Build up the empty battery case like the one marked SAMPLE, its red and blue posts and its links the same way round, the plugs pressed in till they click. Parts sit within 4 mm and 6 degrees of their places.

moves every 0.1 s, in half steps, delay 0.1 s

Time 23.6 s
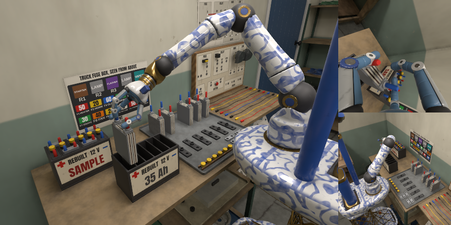C526 R452577406435551443424453545051t500455646i499499635m452527645e564509457

R497492495
hold
R503494501
Rt500525494m528477496
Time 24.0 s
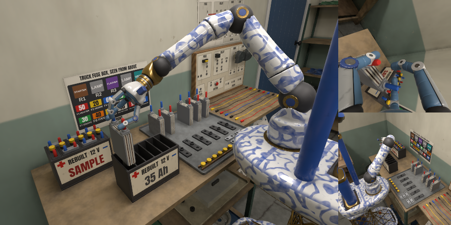C526 R451577404435550443424453545051t500455646i499499635m452527645e563509456

hold
hold
hold
R505492502
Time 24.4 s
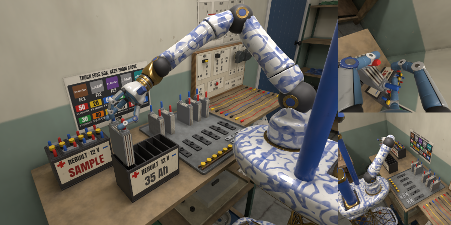C526 R450577404435550443424453545051t500455646i499499635m452527645e563509456

hold
R505494502
R505494502
hold
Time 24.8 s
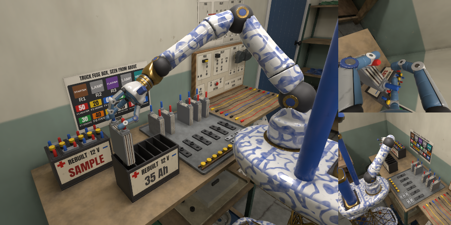C526 R451576404435550443424453545051t500455646i499499635m452527645e563509456

hold
R504498500
R503502501
R503508503
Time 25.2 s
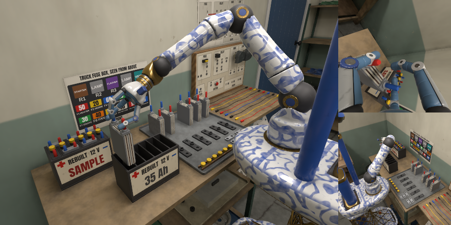C526 R451577404435550443424453545051t500455646i499499635m452528645e563509456

R503510503
R504512500
R504510500
R503508501
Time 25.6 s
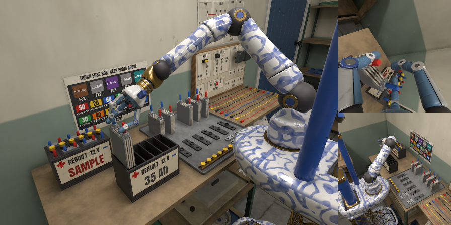C526 R450580404435550443424452545051t500455646i499499635m452528645e562512458

R503504503m529478495
R504500500504498498500
hold
hold
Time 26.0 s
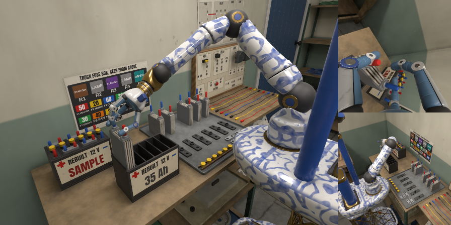C526 R450583404435550443424453544051t500456646i499499635m452528645e560513459

hold
R505518502
R503546503
R503570505
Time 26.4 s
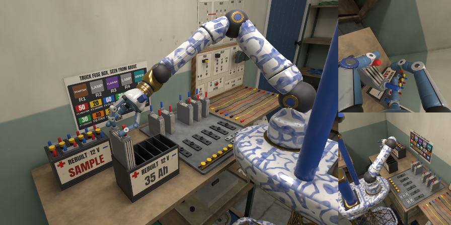C526 R451584404436551443424453544051t500456646i499499635m453529645e560514460

R503578503
R505584502
R503582503
R504570505
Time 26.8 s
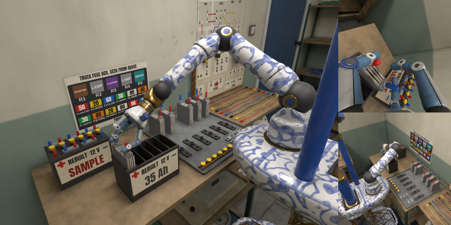C526 R450602404436551442424453544051t500456646i499499635m453528645e554530470

R504554505
R504538505
R504524505m527476495
R504508505
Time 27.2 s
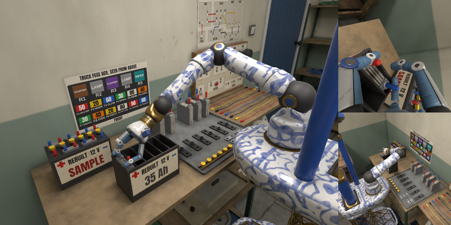C526 R450616404436550442424453544051t500456646i499499635m453529645e551544476

R505500506504500500500
hold
hold
R503500505503500501500t500517496m521480498
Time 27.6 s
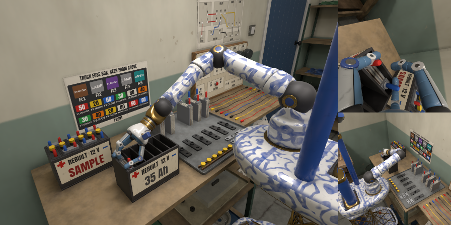C526 R451618404436550442424453544050t500457645i499499635m453529645e551546477

R503498505t500506499m507493501
R503494505t500499500m500500501
R503492505t500499500i501501500m500500501
R503490505t500499500i502501500m501500500
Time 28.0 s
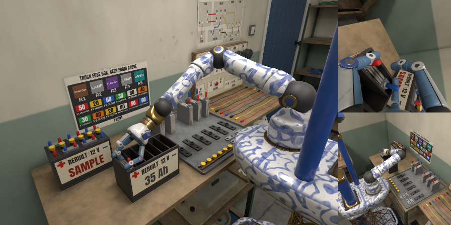C526 R450617404435550442424453545053t500455645i499499635m451531646e552546477

R503490503t500501500i503502501m499500500
R503488503t500498500i509505504m496501500
R503486503t500492500i524514509m490503500
Rt500484500i536521510m484506500
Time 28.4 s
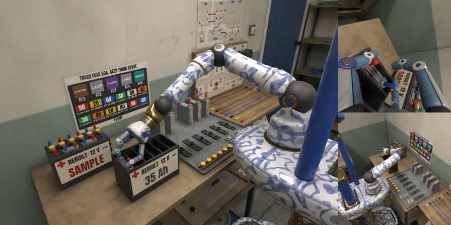C526 R450615404435550443424452544059t500450646i503501636m450532646e552544477

Rt500479500i542524508m484507500
R502500499500500500500t500485500i535520504m491505500
Rt500496500i523513500m499501500
Rt500504500i511507499m503498500
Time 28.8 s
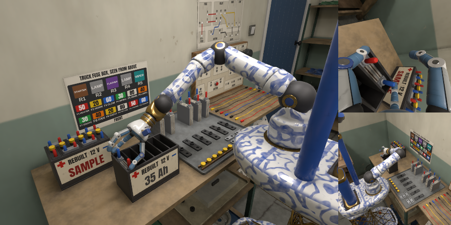C526 R451614405435550443424452544117t500430646i544525647m433539646e552542476

Rt500506500i505503499m504497500
Rm504498500
R497500499m504498500
Rm504498500
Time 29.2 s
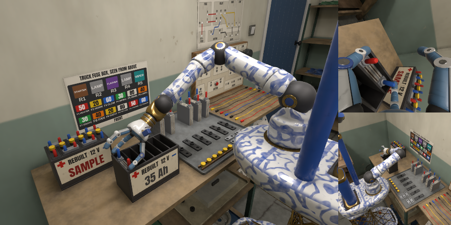C526 R451614404435550443424452544119t500434646i555532646m437536646e552542476

Rm504498500
Rm504498500
Rm503498500
hold
R501484502t500494500i506504500m496502500
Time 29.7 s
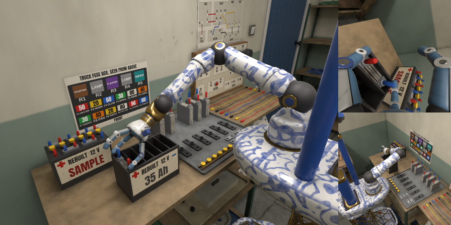C526 R450614404435550443424452544115t500435646i556532646m443533646e552542476

R502454504t500492500i507504500m494503500
R504438522499508498500
R511440557497522497500i503502500
R515458585497532497500m499501500
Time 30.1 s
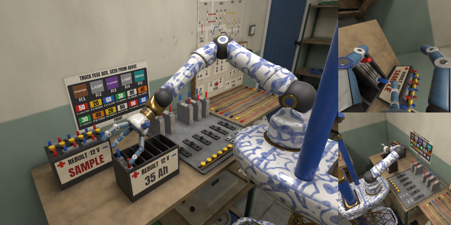C526 R451606407434551445425453546127t500428646i562535646m438536646e555534474

R517480604496536495500
R517494609496538495500e564526557
R518500611496540495500
R520500614496540495500
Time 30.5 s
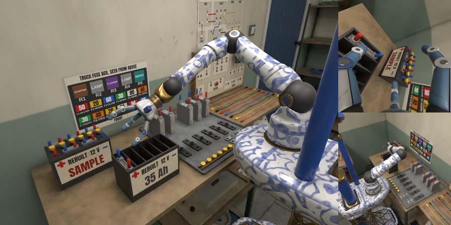C526 R453600425424551459436456563130t500427646i563536646m437536646e568534484

R520500610497540495500
R520500610497540493500
R518500611498540492500e540502515
R520500610499542494500e534502513
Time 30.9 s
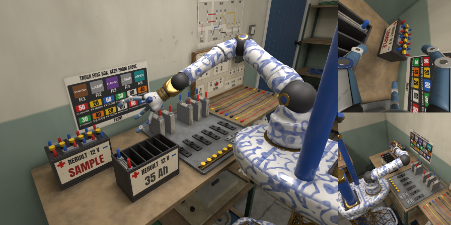C526 R458601450418554482456460581130t500427646i563537646m437536646e580537491

R522500609499542494500e530498508
R527500611501546493500e524494504
R529500610503550492500e516494501
R532500608503552492500e508492498
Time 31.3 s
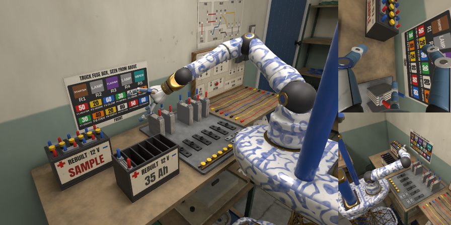C526 R462601475419558507482463591130t500427646i563537646m437536646e587537493

R539500608506556493500e501492497
R544498605507562492500e490490493
R549500605508566494500e480490490
R552500599509568496500e470494487
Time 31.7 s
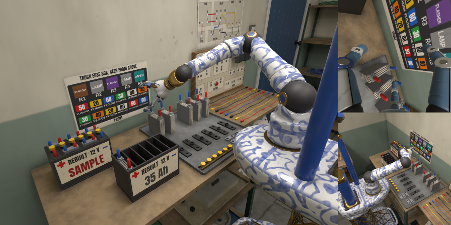C526 R472601503434561543522460589130t500427646i563537646m437536646e588535493

R555498591509570496500e461498487
R557498581509572496500e454502486
R560498573512572497500e448508487
R561498565512570497500e448516489
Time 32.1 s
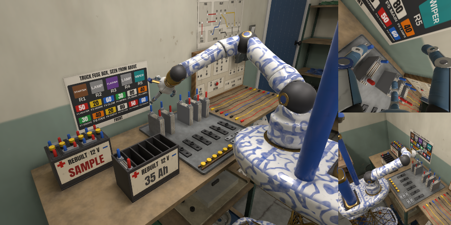C526 R486601524466559573561455565130t500427646i563537646m437536646e582535491

R564498558511572499500e448522489
R564500552511572499500e448530489
R563498546512570501500
R564498543510570502500
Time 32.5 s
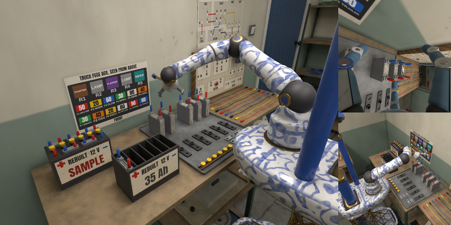C526 R501600538508554584585452523130t500427646i563537646m437536646e572540489

R566498542508570503500
R565504541508570503500e450536481
R564508539506570504500e442536474
R551518529506558504500e448546478
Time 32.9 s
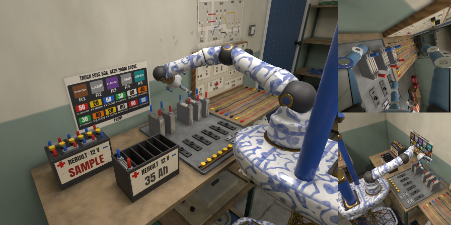C526 R517600547549550572585454474130t500427646i563537646m437536646e563547486

R530538517503534503500
R513540509503516501500
R506522504502506499500
hold
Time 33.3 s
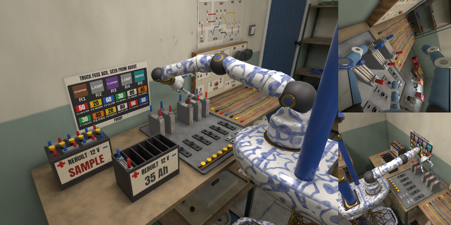C526 R526607552567550555574457449130t500427646i563537646m437536646e555556484

hold
hold
hold
R492512502500498500500
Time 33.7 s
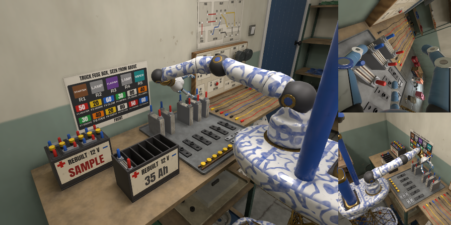C526 R526608552567549555574457448130t500427646i563537646m437536646e555557483

R484526503498498501500
R486534504498498501500
R495536503
R500532500
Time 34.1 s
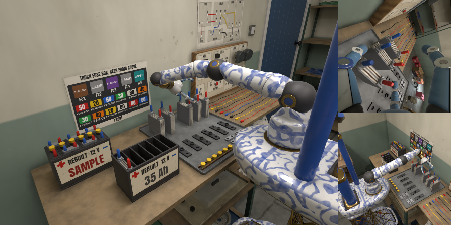C526 R523612552567550555575456450130t500427646i563537646m437536646e552562482

R500526500
R500516500
hold
hold
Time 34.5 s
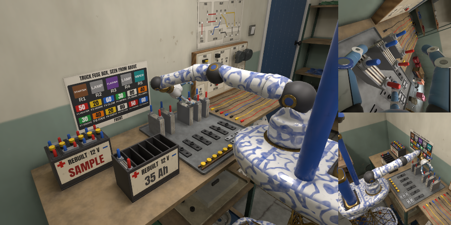C526 R523618552566550556575456450130t500427646i563537646m437536646e551565482

hold
Rt500507500i495497500m505497500
Rt500513500i490494500m510494500
Rt500512500i489494500m511494500
Rt500508500i489494500m511494500
Rt500504500i489494500m500499500
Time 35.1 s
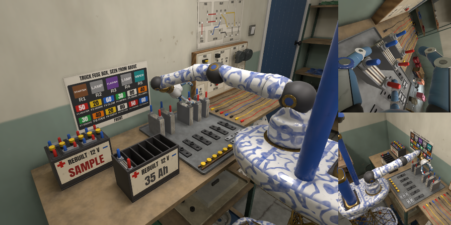C526 R523618552566550556575457450114t500436646i557533646m444533646e552565482

Rt500503500i489494500m499500500
Rt500505500i490494500
Rt500507500i490494500m499500500
Rt500509500i490494500
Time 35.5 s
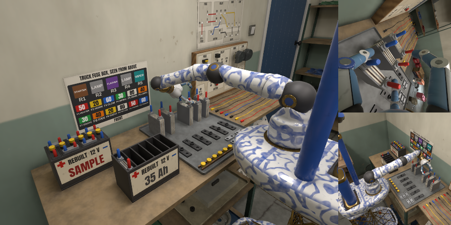C526 R523618552566550556575457450097t500443646i543525646m446532646e552565482

Rt500508500i490494500
Rt500507500i490494500
Rt500499500i490494500
Ri490494500
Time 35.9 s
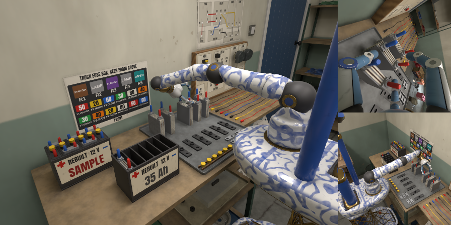C526 R523618552566550556575457450085t500451646i533519647m445532646e552565482

Ri490494500
Rt500507500i496497498m507495501
Rt500517498i488493493m521487500
Rt500525495i480488487m532481497
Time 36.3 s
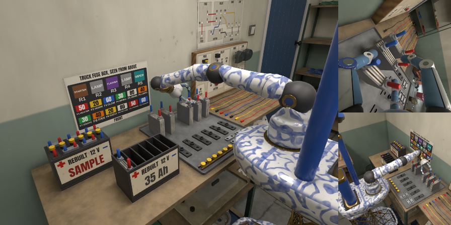C526 R523618552566550556575457450076t500450646i521512646m446532646e552565482

Rt500525494i480489487m533479495
Rt500527493i485491491m531476493
Rt500525494i494497498m527475494
Ri499499502m525474495
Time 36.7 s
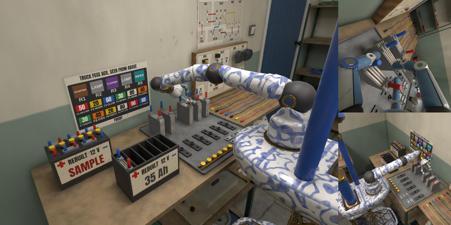C526 R523619553566550556575457450051t500457645i501501633m456533646e551565482

Rm524473495
hold
R501492497t500523495m523472495
R501488497
R499486498
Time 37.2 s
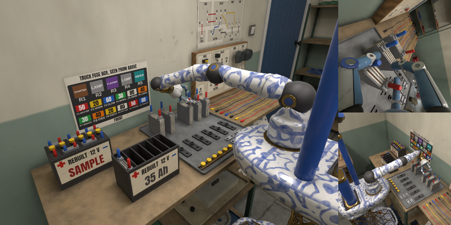C526 R523618552566550556575457450049t500457645i500500635m456532645e552565482

R500484500
R499482498
R501480497
R498472496
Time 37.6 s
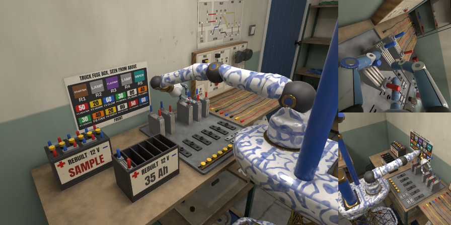C526 R523616553567549556575456450050t500456646i500500635m453529645e552564482

R498470496
R500472496497500503500
R501480497
hold
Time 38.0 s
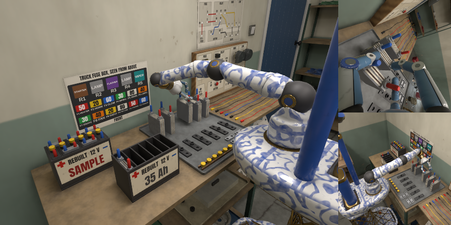C526 R523612552566550556575457450050t500456646i500500635m453529645e552561482

Ri499500499m526474495
hold
hold
hold
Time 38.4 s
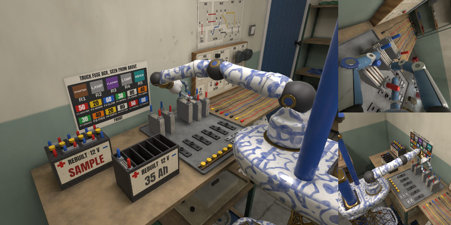C526 R523612553566550556575457450051t500456646i499500635m453529645e552561482

hold
R500492496
hold
R501492497
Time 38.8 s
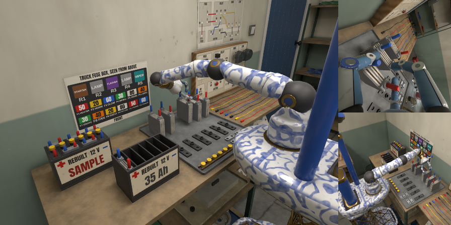C526 R523612552566550556575457450051t500456646i499500635m453528645e552561482

hold
hold
R498490496
R498486496498498501500
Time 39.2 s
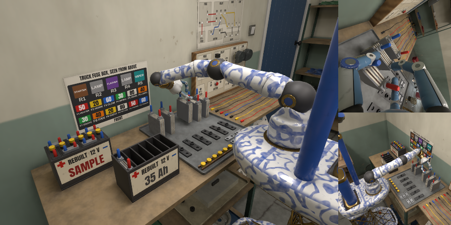C526 R523612552566550556575457450051t500456646i499500635m453528645e553561482

R497480495498494501500m525474495
R497474495498490501500
R493464494498486501500
R490456493498482501500
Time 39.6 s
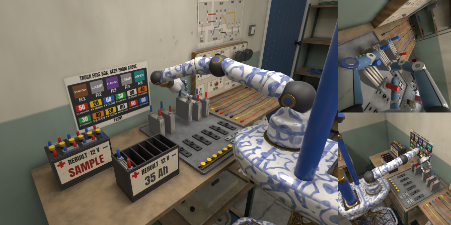C526 R522609552563549560577456454051t500456646i499500635m451527645e554557483

R487446491496476502500
R486440489496472502500
R486436489497468499500m528476495
R486436489497466499500
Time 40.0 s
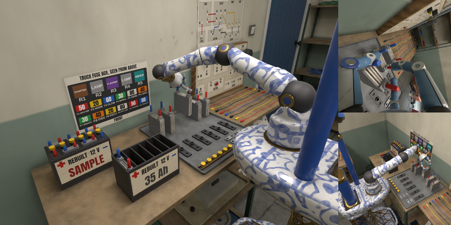C526 R519598551551549571584455470051t500456646i499500635m451527645e561546484

R486438489496464500500e550442503
R488442488496462500500e554446504
R489448490498462501500e552446498
R489452490498464501500e549448493
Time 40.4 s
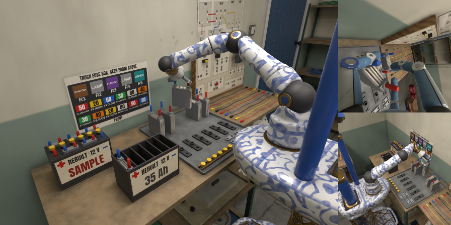C526 R515587550530549582588453495051t500456646i499500635m451527645e571533485

R491458489496464502500e551452492
R493462490496462502500
R495464489498462501500
R494466487497464499500
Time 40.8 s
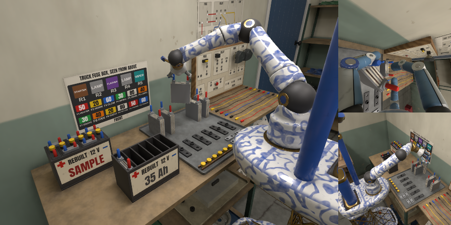C526 R512580548506549587586453520051t500456646i499500635m451527645e583522483

R490470483497462499500
R490470478498462501500
R490472474496462502500
R488474470497462499500m529477495
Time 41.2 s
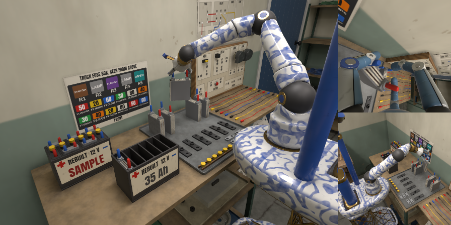C526 R509575544482549586577453543051t500456646i499500635m451527645e594515480

R484476465497462499500e546484490
R483478457497462499500
R482480451498462501500
R479482446498462501500
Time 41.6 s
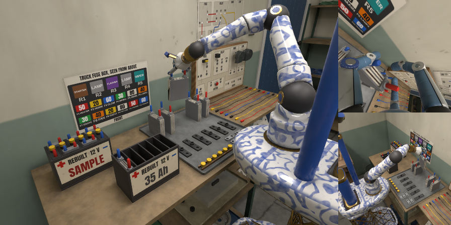C526 R505572538461549578564453561051t500456646i499500635m452528645e605511478

R476486438497462499500
R474488435497462499500e523496494
R474490428497462499500
R472492425499462498500
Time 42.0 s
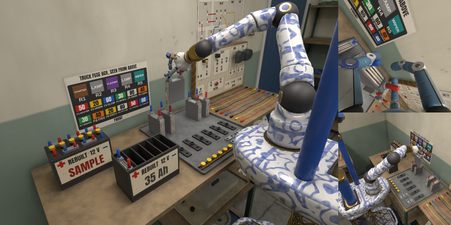C526 R498569523438549562542453578051t500457646i499500635m452528645e612509476

R469494418499462498500
R468498411497462499500e501500497
R468500407497462499500e496502500
R468500407499462498500e488500499
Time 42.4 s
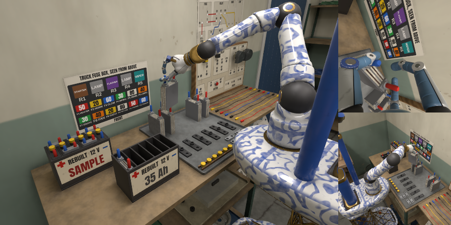C526 R491570506425549545521453586051t500457646i499500635m452528645e614509476

R466500403499462498500
R466500401499462498500
R465502400499462498500
R465502400499462498500
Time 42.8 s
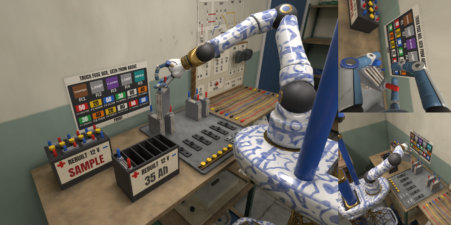C526 R482571482415548520493452588051t500457646i499500635m452528645e612510478

R467502399499462498500e458488486
R467502401499462498500e454484482
R467502401499460498500e448480473
R468502402501462497500e445476466
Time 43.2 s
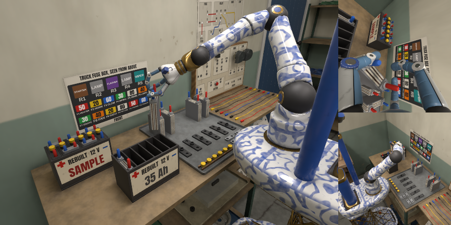C526 R474573460413548495469453582051t500457646i499500635m452528645e604511478

R469502400501462497500e439476462
R468500402499462498500e436476457
R471502403501462497500e433478454
R467496405500462500500e430478449
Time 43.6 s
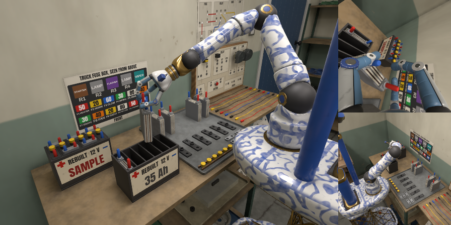C526 R466575438418549471447453571051t500457646i499500635m452528645e591509474

R472498411502466499500e434480447
R477498422502470499500e441488452
R481498436502474499500e450494459
R487498449502480499500e460496466
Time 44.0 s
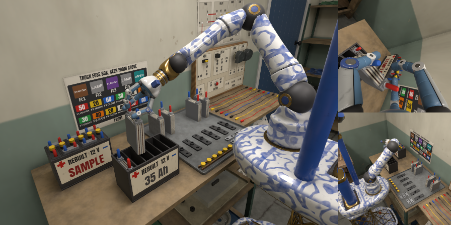C526 R460576419428548451431453555051t500457646i499500635m452528645e577508467

R491496462502486499500e470496474
R495494476504490498500e479496479
R499494487e487494482
R501494493502498499500e493494485
